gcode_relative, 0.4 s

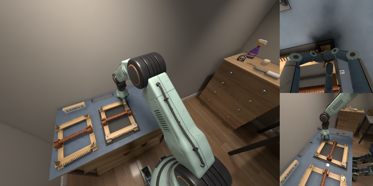R 557 86 49, 0 0 -100, -68 -74 0, 16, tips 0 -14 131, 14 -7 129, -10 15 132. Base. Camera 44 177 710, 61 -28 -74, -42 -91 0

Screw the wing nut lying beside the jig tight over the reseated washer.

G91 G1 X0.0 Y0.0 Z0.0 A0.0 B0.0 C0.0 S45.0
M100 (thumb) 0.0 -5.7 0.6
M100 (index) 7.5 16.2 1.0
M100 (middle) -7.0 -2.9 0.0
